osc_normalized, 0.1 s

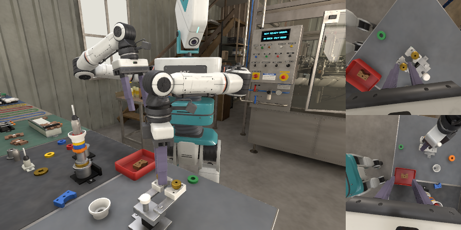R 403 -120 251, 9 19 -98, 91 -41 0, 61. L 585 18 97, 0 0 -100, 88 47 0, 32. Base. Camera 1008 165 405, -93 -24 -28, -25 97 -1

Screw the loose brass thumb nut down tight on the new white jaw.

[0.000, 0.000, 0.000, 0.000, 0.000, 0.000, 0.05, -0.002, -0.002, -0.001, -0.001, 0.000, 0.352, 0.50, 0.000, 0.000, 0.000]
